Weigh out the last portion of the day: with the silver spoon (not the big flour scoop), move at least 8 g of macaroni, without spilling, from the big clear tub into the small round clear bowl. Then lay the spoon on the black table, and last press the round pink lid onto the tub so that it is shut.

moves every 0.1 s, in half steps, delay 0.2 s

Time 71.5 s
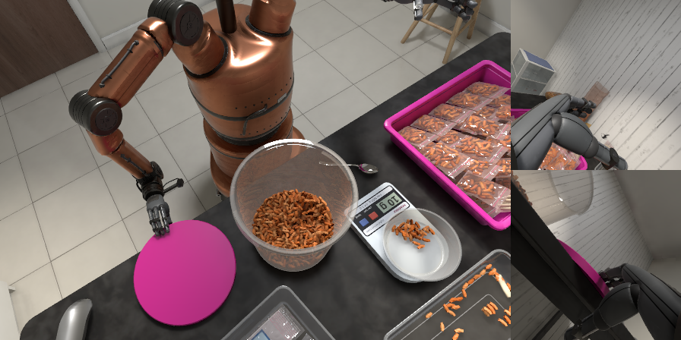C560 R417720330535542416516409461081t513489603i518589604m504590605r489590602e388650381 L582603389516504401401501484080t513510603i518411604m503411605r489410602e539561491

R493482511496500498500e478492516
R500472504492500497500e485490510
R510474499483500492500e489512513
R514478497473500487500e488534519
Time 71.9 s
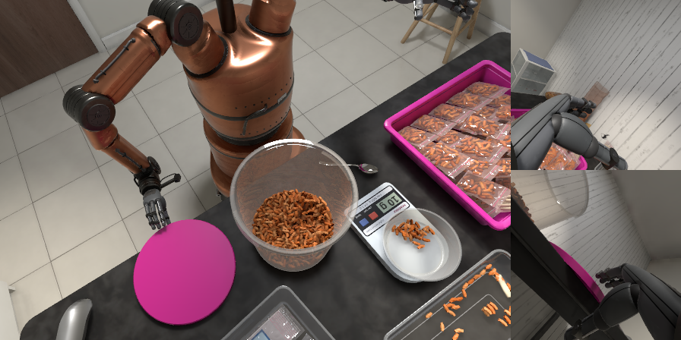C560 R416717332535540415515408463081t513489603i518589604m504590605r489590602e384649384 L582603389516504401401501484080t513510603i518411604m503411605r489410602e539562491

R514478497467500487500e490548523
R514480499469500487500e492548523
R510488499481500492500e497532514
R504496500
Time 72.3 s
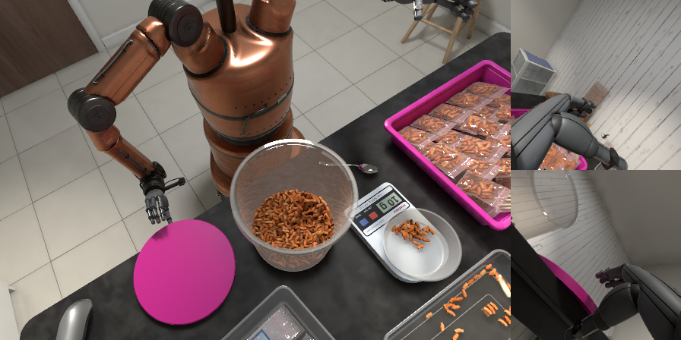C560 R419711332538516409506401485081t513489603i518589604m504590606r489590602e381657389 L582603389516504401401501484080t513510603i518411604m503411605r489410602e539561491

hold
hold
hold
hold
hold
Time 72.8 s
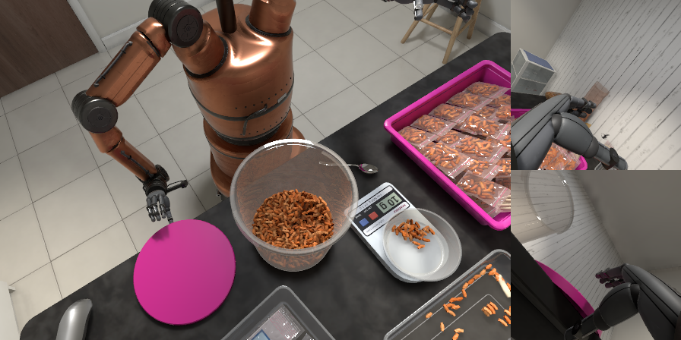C560 R420711332538515409506401487081t513489603i518589604m504590606r489590602e381659389 L582603389516504401401501484080t513510603i518411604m503411605r489410602e539562491

R502500500
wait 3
R504510482514500505500e494490503
R510520465527500511500e490478503
R510520461533500513500
R512520465531500513500
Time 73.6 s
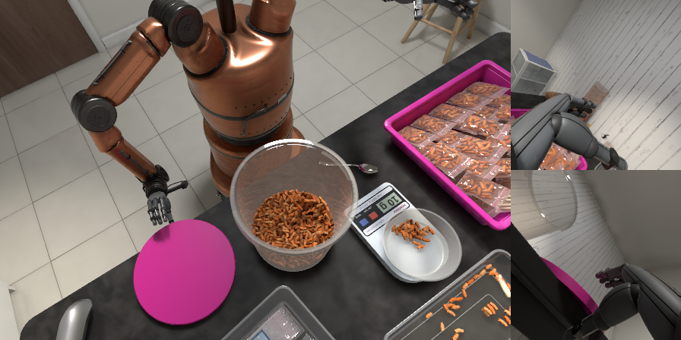C560 R420713328537525411509403477081t513489603i518589604m504590606r489590602e380657390 L582603389516504401401501484080t513510603i518411604m503411605r489410602e539561491

R508520477521500508500
R503520488510500505500
R500516496504500502500
R500516500
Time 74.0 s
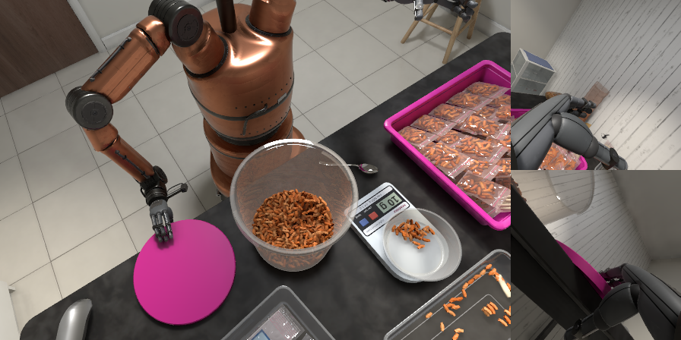C560 R422718323535541416515409462081t513489603i518589604m504590606r489590602e382653387 L582603389516504401401501484080t513510603i518411604m503411605r489410602e539561491

R495512508
R490506515
R486502521
R486500523m500498500
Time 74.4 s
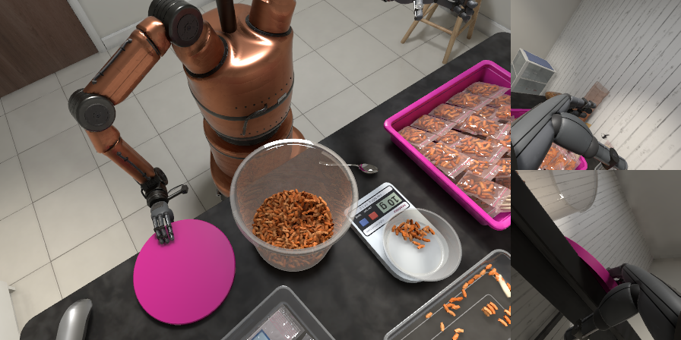C560 R421721324535542416516409461081t513489603i518591604m504591605r489590602e382655388 L582603389516504401401501484080t513510603i518411604m503411605r489410602e539561491

R486498521m500497500
R488494519i500497501
R493484513498500498500
R499474506492500497500i500499500
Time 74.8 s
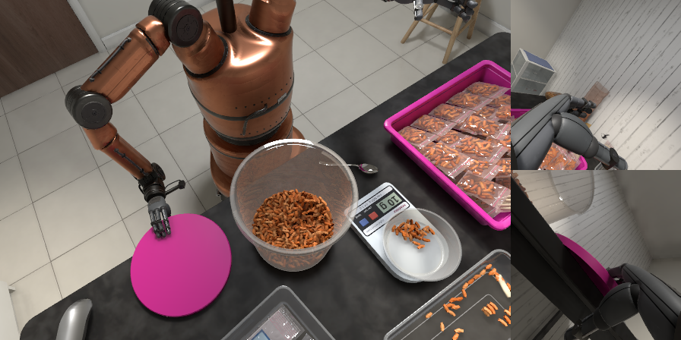C560 R418720329535542416516409461081t513489603i518588604m504589605r489590602e380653389 L582603389516504401401501484080t513510603i518411604m503411605r489410602e539561491

R504472504481500492500i500501500
R505476509473500489500m500501500
R507478511469500487500
R507480511469500487500e500548518
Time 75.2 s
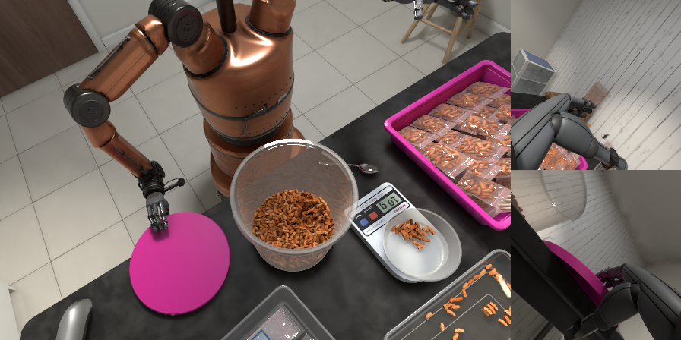C560 R419714330537527411510404475081t513490603i518589604m504589605r489590602e379655390 L582603389516504401401501484080t513510603i518411604m503411605r489410602e539561491

R505488507479500490500
hold
hold
hold
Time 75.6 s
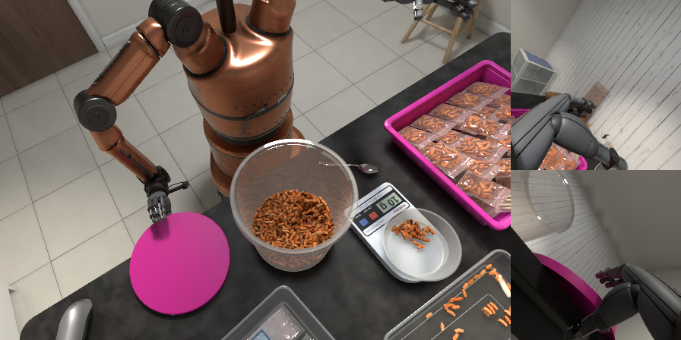C560 R420711331538513409505401488081t513490603i518589604m504590605r489590602e379662393 L582603389516504401401501484080t513510603i518411604m503411605r489410602e539561491

R502500498t500509501i500496501m500495500r500495500
R505500492502500502500e495504506
R507500491t500508501i500494501m500495500r500495500e493506509
R507498493t500506500i500495500m500495500r500495500e495506508
R505498494t500506500i500495500m500495500r500495500e500504504
